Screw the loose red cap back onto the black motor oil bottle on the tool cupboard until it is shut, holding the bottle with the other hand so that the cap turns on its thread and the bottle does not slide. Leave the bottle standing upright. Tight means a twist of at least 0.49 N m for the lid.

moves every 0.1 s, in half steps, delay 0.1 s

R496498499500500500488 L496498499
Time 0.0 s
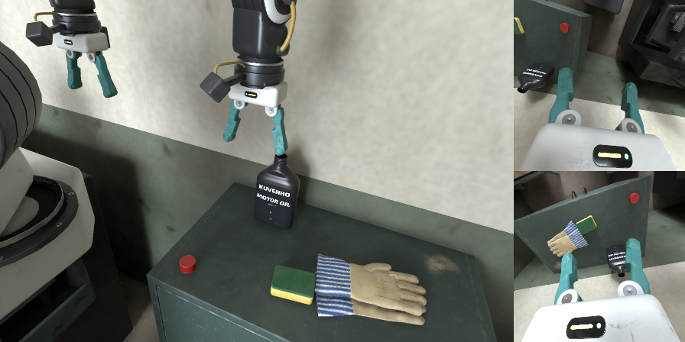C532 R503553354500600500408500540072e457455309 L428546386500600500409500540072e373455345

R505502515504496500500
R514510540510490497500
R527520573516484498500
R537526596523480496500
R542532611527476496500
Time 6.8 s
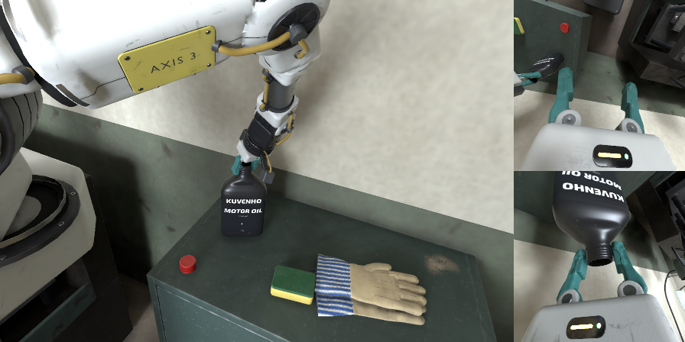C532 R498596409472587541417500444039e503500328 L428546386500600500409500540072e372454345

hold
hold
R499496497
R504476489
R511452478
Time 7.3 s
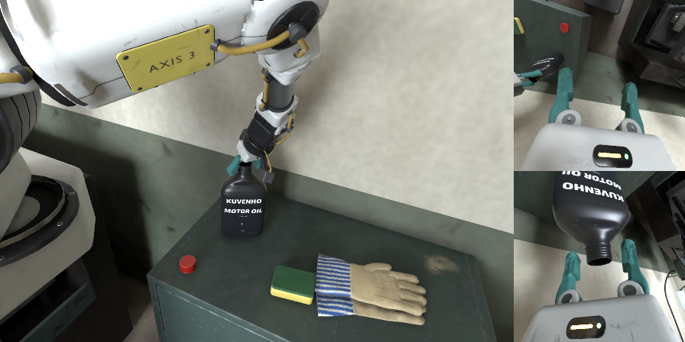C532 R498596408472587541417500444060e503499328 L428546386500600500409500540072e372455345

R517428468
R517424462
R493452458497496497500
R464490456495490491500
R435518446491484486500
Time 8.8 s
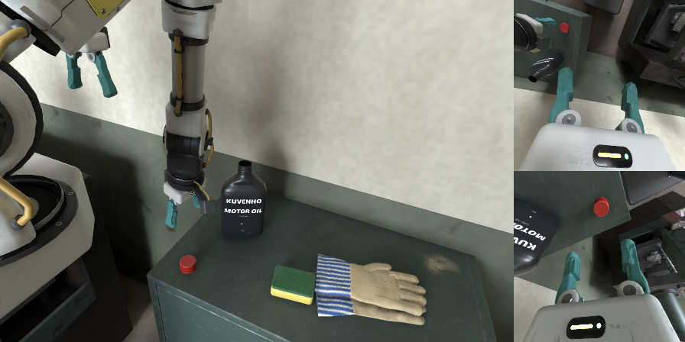C532 R467612373491599512444505417060e472486353 L428546386500600500409500540072e373455345

R501598498484480485500
R506578502487484489500
R507556505490488492500
R504530501
hold
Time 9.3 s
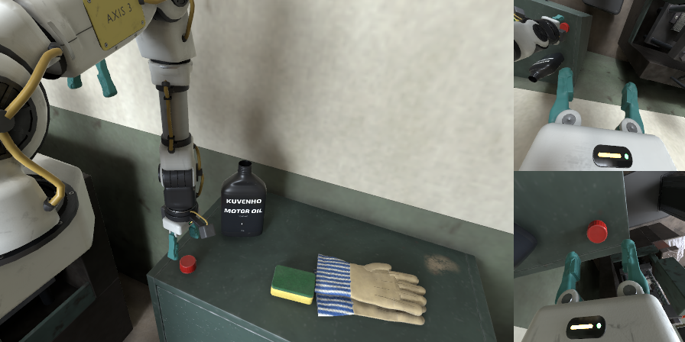C532 R467631373499600500456500410060e465502364 L428546386500600500409500540072e372455345

hold
hold
R500520500
R501544503
R502558501
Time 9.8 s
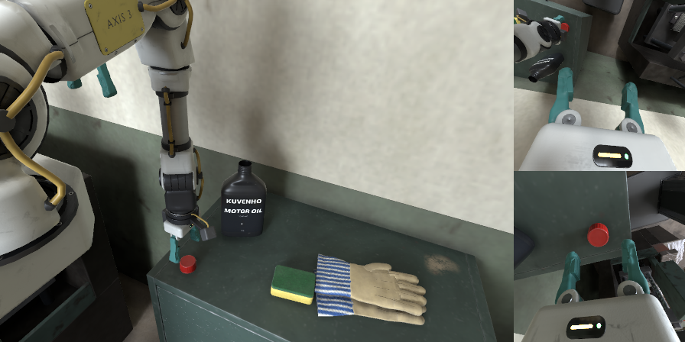C532 R467634373500600500456500410060e465506365 L428546386500600500409500540072e372455345

R502556501
R501546498
R499532497
R499516497
hold
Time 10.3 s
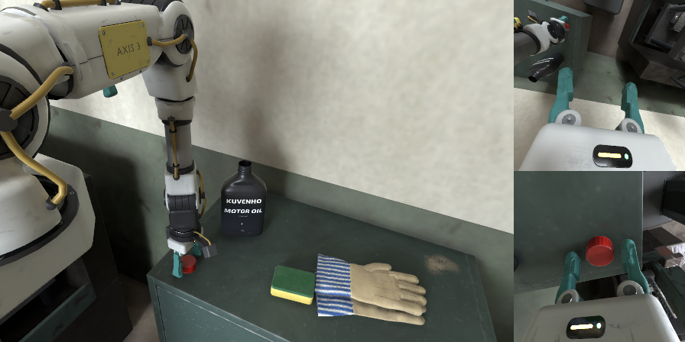C532 R468646374500600500456500410060e465516366 L428546386500600500409500540072e372455345

hold
R498498499500500500460
R498498499500500500460
R498498499500500500460
hold
R499498497500500500460
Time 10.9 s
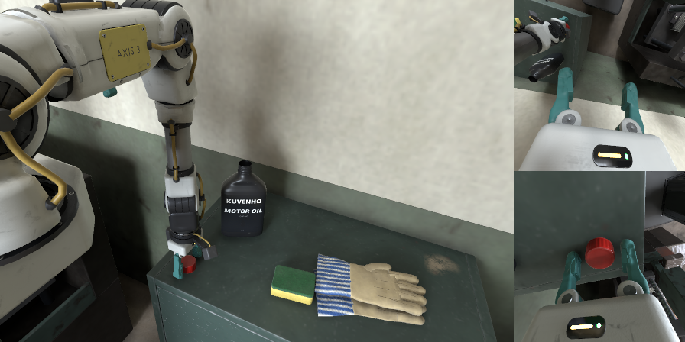C532 R468646374500600500456500410050e465517366 L428546386500600500409500540072e372455345

R499498497501500498490
R501498498501500498490
R498498499500500500490
hold
hold
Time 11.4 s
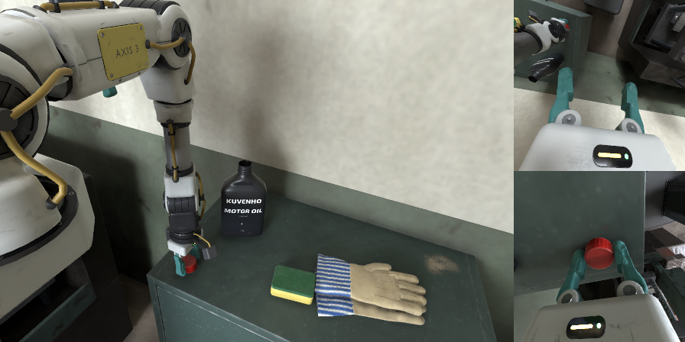C532 R468646374500600500456500410037e465516366 L428546386500600500409500540072e372455345

hold
hold
hold
R505476504
R513448511500496500500 L500502500501500498500
R518420520500486500500 L511514504505506493500
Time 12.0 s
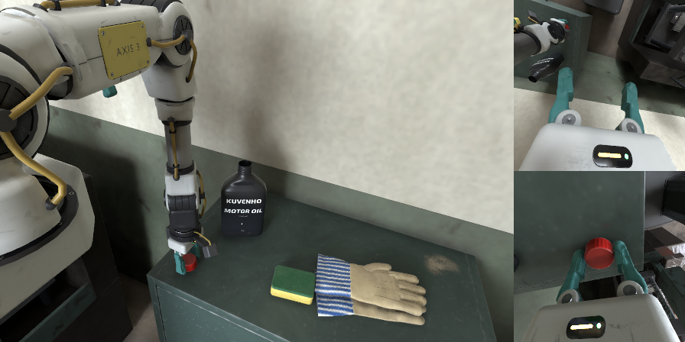C532 R468644374500600500456500410037e465515366 L428546386500600500409500540072e372455345

R521404523500476500500 L524532510511512489500
R524394527500468500500 L536550517516518483500
R526390526498466499500 L545562522520522478500
R526390527498464499500 L549568524520524476500
R526388527500464500500 L551570524521526474500
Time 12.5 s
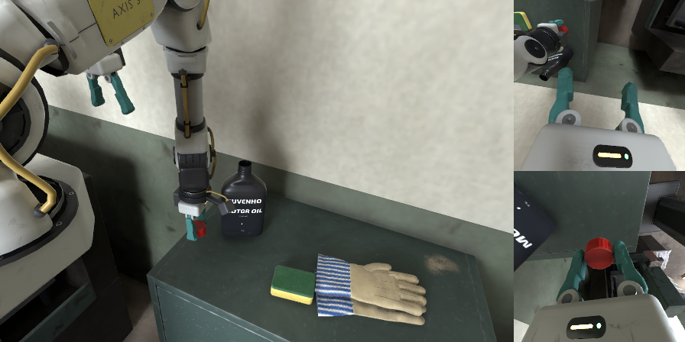C532 R474620380500600500477500403037e472496358 L436556390512599509415506552072e377456349

R526388527499464502500 L551570524522526472500
R526388527499464502500 L552570525524528471500
R531392536497462501500 L551570524524526471500
R539400543500462500500 L551570523522526472500
R549414556500464500500 L551570523522526472500
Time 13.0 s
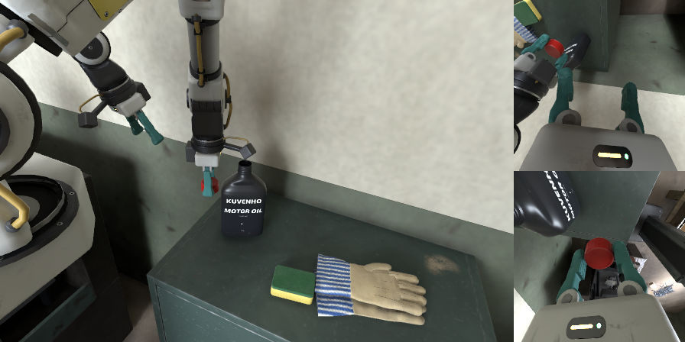C532 R481594388500600500507500400037e479480343 L448574396536591521430512570072e389462359

R558434566500464500500 L551570523522526472500
R562456572499466502500 L549570522522526472500
R561476569500470500500 L549570522522526472500
R551488557500476500500 L550570520522528472500
R538494541501482498500 L551570518524528473500
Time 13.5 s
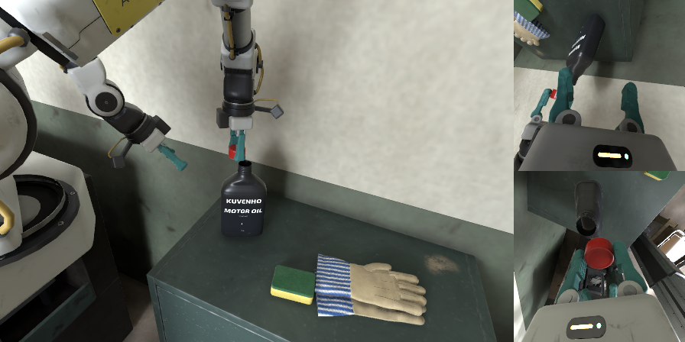C532 R495582403499600500534500406037e485483340 L461591402559577525449511585072e399478375

R519498523 L547570517522526472500
R506498507503496499500 L546570514522526472500
L541568510521524474500
L538562508519522475500
L528550505514518480500
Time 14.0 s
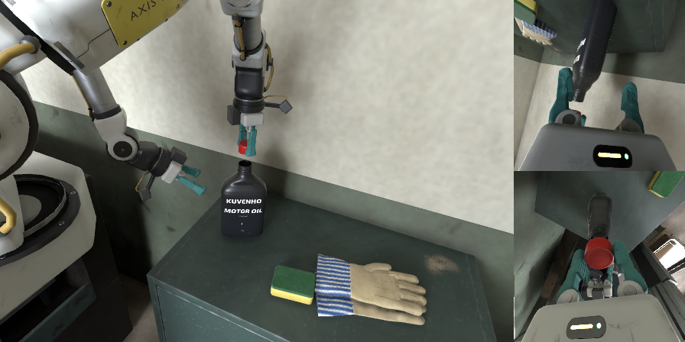C532 R499582407500600500540500408037e487487342 L473608406578559522470504595072e406502386

L520536504512514485500
L508520501507508492500
R496498499
L497500497501500498500
hold
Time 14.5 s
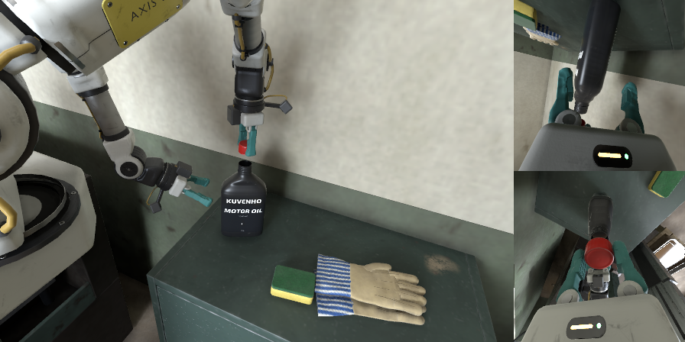C532 R499582408500600500540500408037e487487342 L477615407584550519478500598072e407515388

hold
L516504502
L537512504
L559520504
L566524502
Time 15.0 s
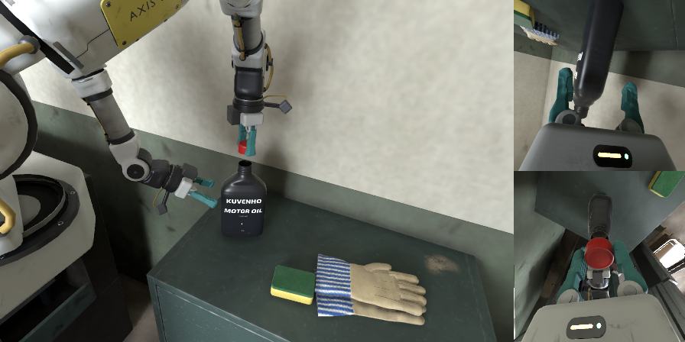C532 R499582408500600500540500408037e487487342 L482617407584550519478500597072e408517388

L561522503
L553518502
L538512502500498500500
L528508500
L513502499
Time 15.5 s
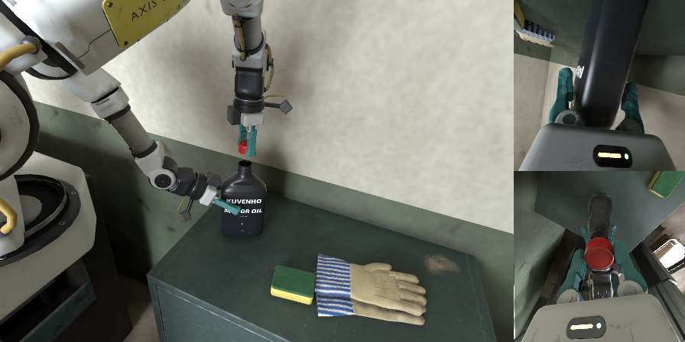C532 R499582408500600500540500408037e487487342 L495622408584550519477500597072e413529383

hold
L498498499
L496498499500500500460
L496498499500500500460
L496498499500500500460
hold
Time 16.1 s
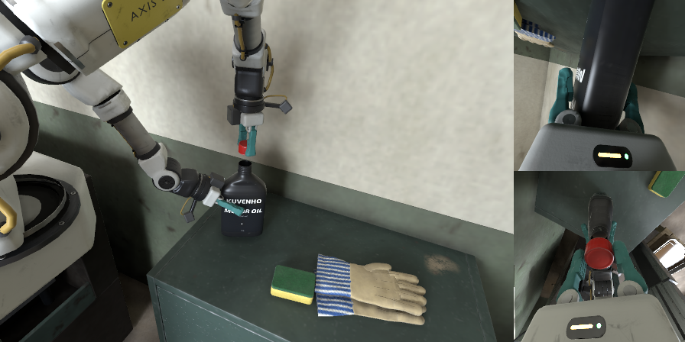C532 R499582408500600500540500408037e487487342 L497622408584550520477500597070e413530382

L498498499500500500460
L498498499500500500490
L496498499500500500490
L496498499500500500490
hold
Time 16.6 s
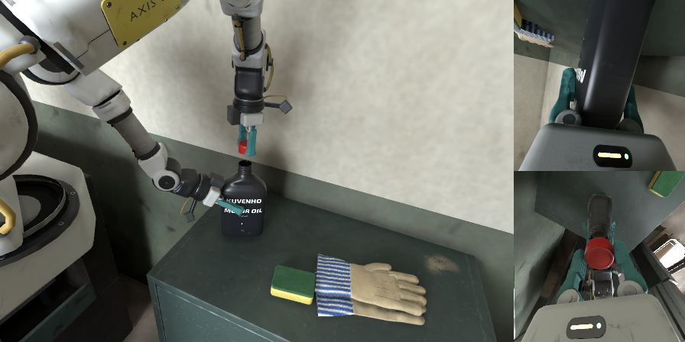C532 R499582408500600500540500408037e487488342 L497622408584550520477500597064e413530382

hold
hold
hold
hold
R496510499
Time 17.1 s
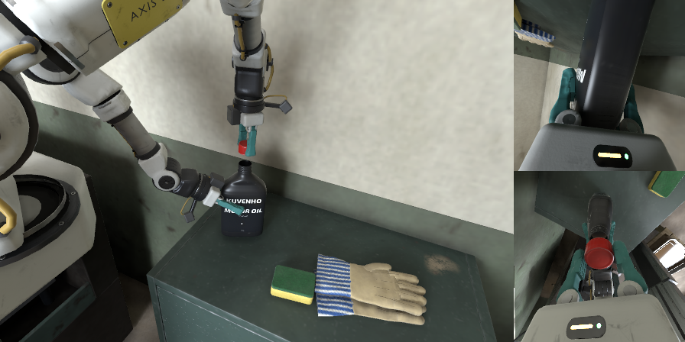C532 R499582408500600500540500408037e487487342 L497622408584550520477500597064e413530382

R494522500
R494532500
R494530498
R497526497
R496522499
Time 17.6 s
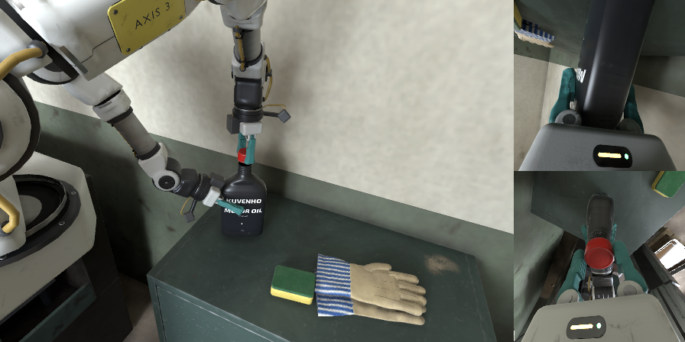C532 R499588408500600500540500408037e488490344 L497622408584550520477500597064e413530382

R496520499
R496520499
R496522499
R498518499
R498510499
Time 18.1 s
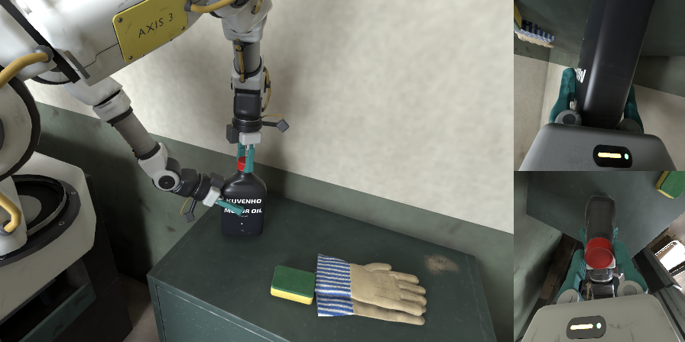C532 R499594408500600500540500408037e488494345 L497622408584550520477500597064e413530382

hold
hold
R498502499500530500500
R498502499500562500500
R498502499500594500500
